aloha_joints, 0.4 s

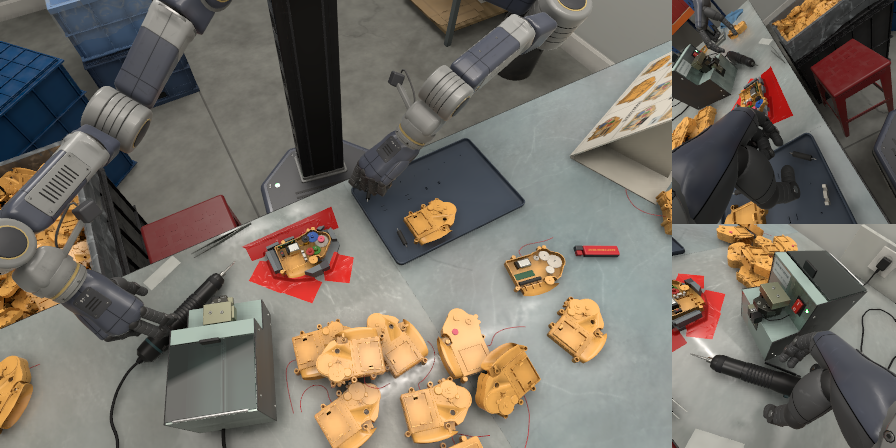R joints 49 68 -36 38 68 -93 -48, 562 -435 82, -23 20 -95, 85 51 -10, 60, tips 15 10 124, 23 84 125, 6 85 125, -10 40 66, -21 39 60. L joints 38 73 -95 100 87 -55 -19, 413 15 51, -7 1 -100, -21 98 3, 16, tips 17 -25 107, 17 -68 108, 6 -43 75, -10 -40 66, -21 -39 60. Torso joints 489. Base. Camera 883 -178 738, -50 11 -86, 28 96 -4
[0.664, 1.275, -1.651, 1.738, 1.519, -0.966, -0.330, 0.16, 0.017, -0.025, 0.107, 0.017, -0.068, 0.108, 0.006, -0.043, 0.075, -0.010, -0.040, 0.066, -0.021, -0.039, 0.060, 0.847, 1.188, -0.625, 0.661, 1.184, -1.629, -0.830, 0.63, 0.015, 0.010, 0.124, 0.023, 0.084, 0.125, 0.006, 0.085, 0.125, -0.010, 0.040, 0.066, -0.021, 0.039, 0.060, 0.489, 0.000, 0.000, 0.000]

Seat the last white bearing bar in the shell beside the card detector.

[0.789, 1.243, -1.676, 1.780, 1.627, -1.041, -0.710, 0.17, 0.017, -0.025, 0.107, 0.017, -0.068, 0.108, 0.007, -0.043, 0.075, -0.010, -0.040, 0.066, -0.021, -0.039, 0.059, 0.847, 1.188, -0.625, 0.660, 1.183, -1.628, -0.831, 0.63, 0.015, 0.010, 0.124, 0.024, 0.085, 0.125, 0.006, 0.085, 0.125, -0.010, 0.040, 0.066, -0.021, 0.040, 0.059, 0.489, 0.000, 0.000, 0.000]
